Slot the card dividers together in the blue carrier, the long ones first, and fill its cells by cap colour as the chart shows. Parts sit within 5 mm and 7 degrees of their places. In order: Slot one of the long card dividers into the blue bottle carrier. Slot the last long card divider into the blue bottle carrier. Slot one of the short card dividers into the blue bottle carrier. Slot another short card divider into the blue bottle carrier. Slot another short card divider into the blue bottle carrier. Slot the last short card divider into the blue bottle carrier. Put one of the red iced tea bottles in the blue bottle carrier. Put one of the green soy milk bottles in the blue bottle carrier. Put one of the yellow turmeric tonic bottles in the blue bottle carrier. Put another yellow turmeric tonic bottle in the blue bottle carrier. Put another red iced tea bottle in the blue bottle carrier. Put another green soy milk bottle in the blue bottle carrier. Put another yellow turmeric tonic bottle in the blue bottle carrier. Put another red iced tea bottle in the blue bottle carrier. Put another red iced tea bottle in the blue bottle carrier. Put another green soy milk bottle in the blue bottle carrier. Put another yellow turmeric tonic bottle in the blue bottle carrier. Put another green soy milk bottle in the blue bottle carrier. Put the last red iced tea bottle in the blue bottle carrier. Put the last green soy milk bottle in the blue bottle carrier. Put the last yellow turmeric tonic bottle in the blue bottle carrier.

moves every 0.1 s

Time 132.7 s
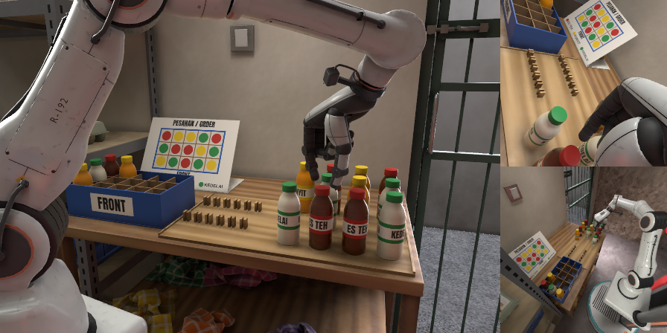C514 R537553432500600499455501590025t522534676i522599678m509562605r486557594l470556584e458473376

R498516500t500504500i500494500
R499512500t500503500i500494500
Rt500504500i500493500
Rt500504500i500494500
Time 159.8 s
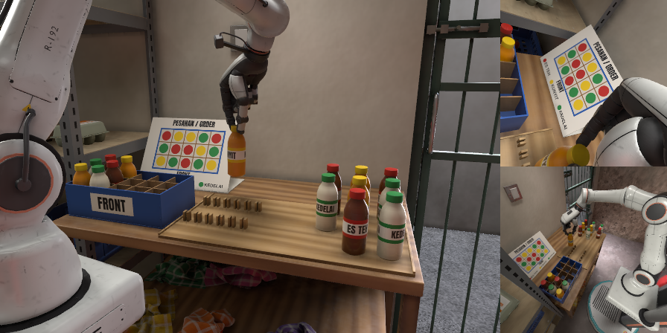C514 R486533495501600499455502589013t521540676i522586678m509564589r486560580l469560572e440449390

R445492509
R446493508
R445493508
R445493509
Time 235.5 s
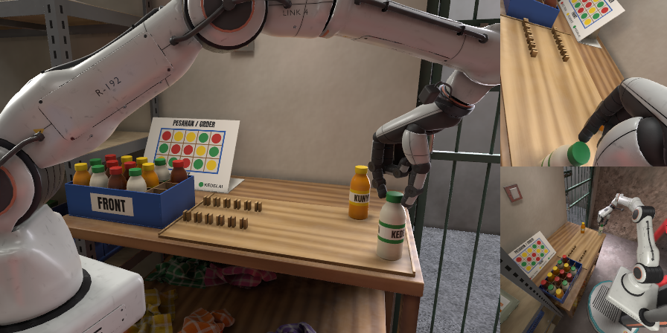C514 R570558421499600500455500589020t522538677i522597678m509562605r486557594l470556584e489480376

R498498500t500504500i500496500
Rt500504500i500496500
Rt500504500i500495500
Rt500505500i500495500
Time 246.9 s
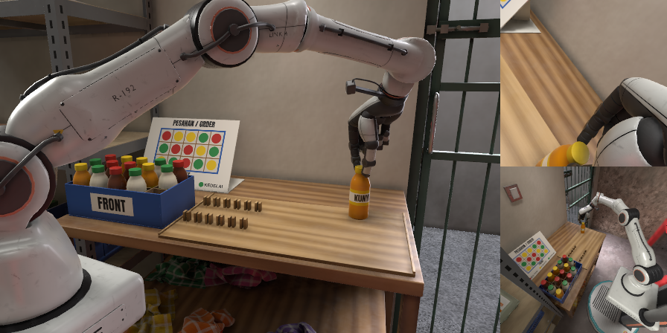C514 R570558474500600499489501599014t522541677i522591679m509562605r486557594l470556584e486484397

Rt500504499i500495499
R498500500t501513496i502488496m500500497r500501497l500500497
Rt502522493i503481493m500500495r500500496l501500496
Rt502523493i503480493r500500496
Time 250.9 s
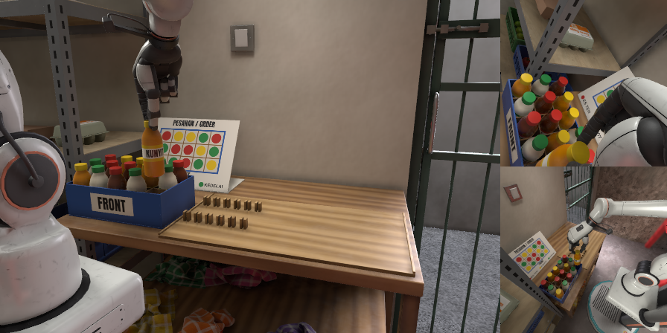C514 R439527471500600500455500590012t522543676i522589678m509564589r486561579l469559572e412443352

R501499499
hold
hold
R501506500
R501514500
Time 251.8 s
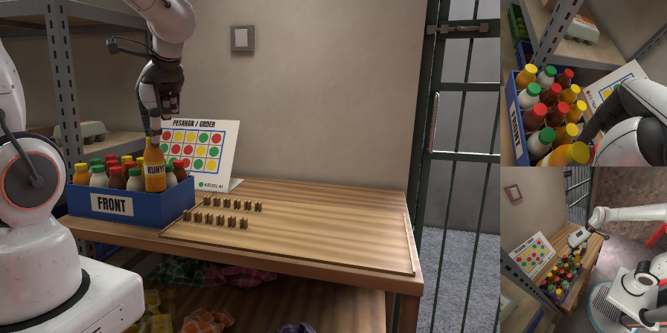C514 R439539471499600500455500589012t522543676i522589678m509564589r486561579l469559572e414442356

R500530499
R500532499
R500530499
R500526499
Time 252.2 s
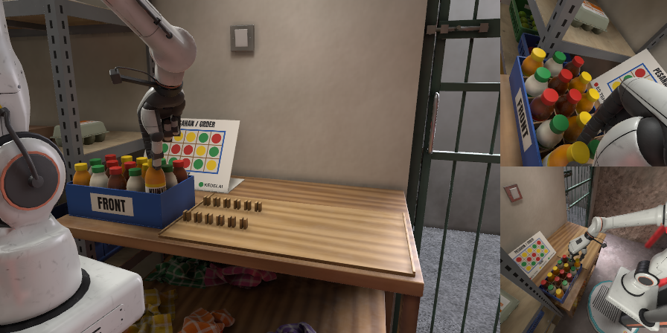C514 R439553471499600500455500589012t522543676i522589678m509564589r486561579l469559572e417442362

R500518499
R500510499
R501504499
R500500499500500500500
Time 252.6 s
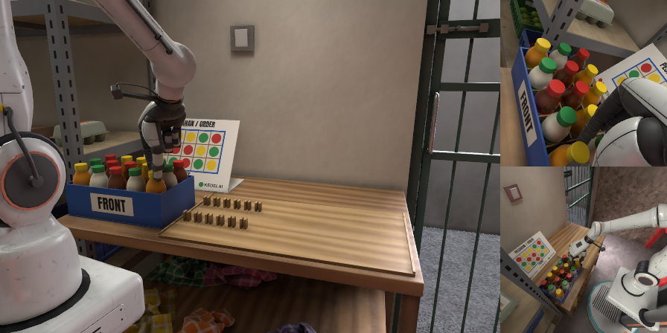C514 R439559471499600500455499589012t522543676i522589678m509564589r486561579l469559572e418442364

hold
R500499500
Rt502517496i502485496
Rt501506499i501495499
Rt500499500i500501500
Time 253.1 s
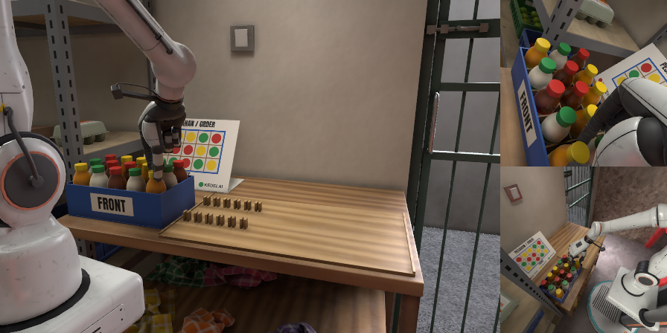C514 R439559471499600500455500589013t522542677i522590678m509564589r486561579l469559572e418442364

R500498499t500499500
R500497499t500498500i500501500
R500491499t500498500i500502500
R501483499t500494500i500505500m500499502r500499502l500499502
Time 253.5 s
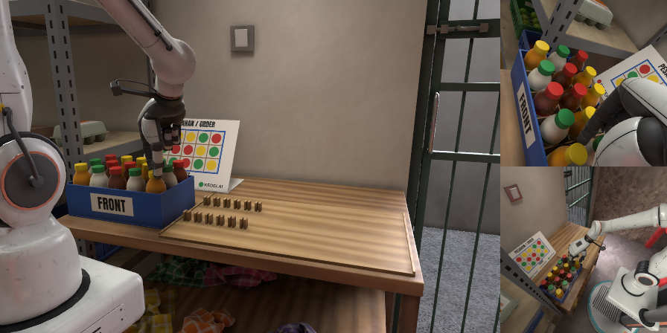C514 R439557471499600500455499589016t522540677i522592678m509564589r486561579l469559572e418442363

R503470498t500489500i500512500m500501505l501496504
R506461495t500486500i500514500m500497511r500497508l500499506
R516463486m500498511r500498505l501499504
R527471477i499505500m499498509r500496506l501499508
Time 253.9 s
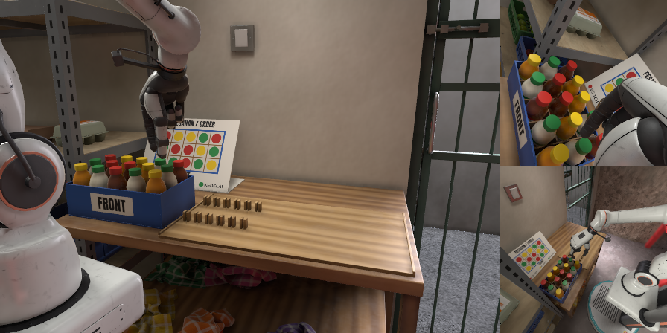C514 R444541467499600501455499589037t522526677i522607678m509561601r486558586l469557578e413442356

R535481472m499500505r500497505l501499506
R539488469l501499505
R538492469m500501502r500500503
R536493471r500501502l500500501
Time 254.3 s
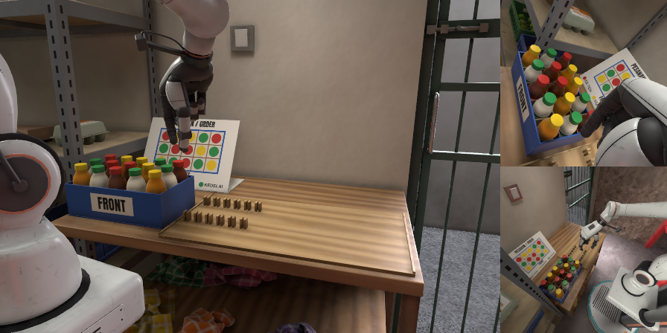C514 R459536454499600502455498590039t522525677i521608678m509562605r486555592l470555584e409443355

R527495478
R517497486r500501502
R509499493
R503500498
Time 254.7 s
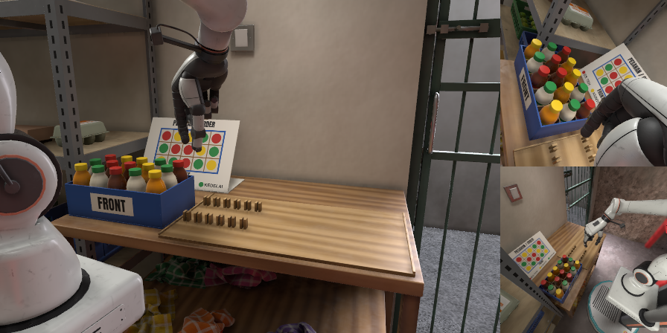C514 R466534448499600501455499589039t522525677i521608678m509562605r486556594l469555584e409443357

hold
hold
hold
hold
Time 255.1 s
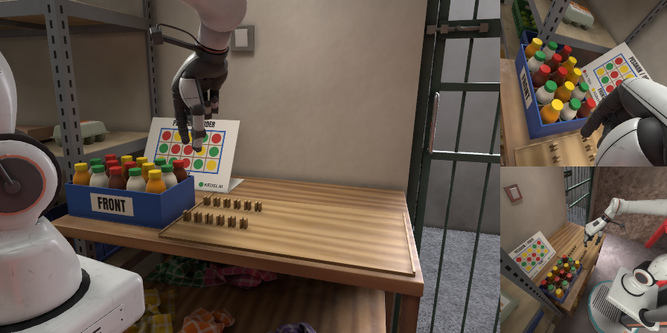C514 R466535448499600500455500589039t522525677i521608678m509562605r486557594l469555584e410443357

hold
hold
hold
hold
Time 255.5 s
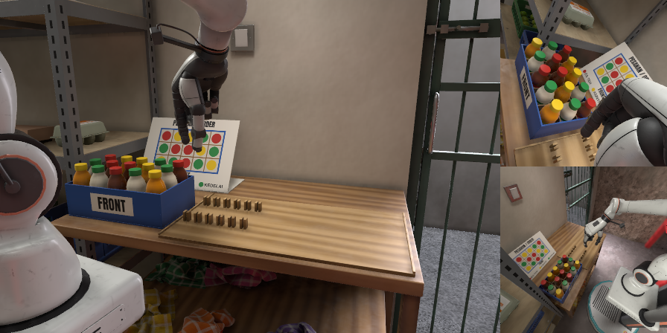C514 R466535448499600500455500589039t522525677i521608678m509562605r486557594l469555584e410443357

hold
hold
hold
hold
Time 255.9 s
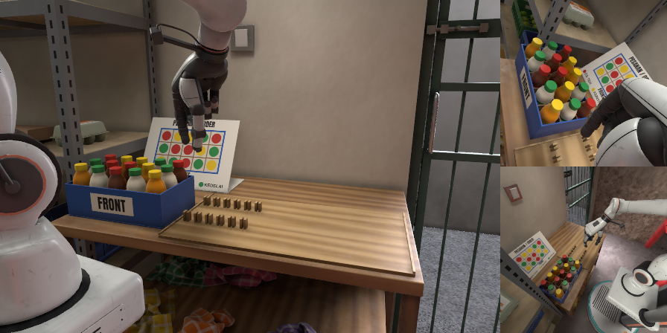C514 R466535448499600500455500589039t522525677i521608678m509562605r486557594l469555584e410443357

done
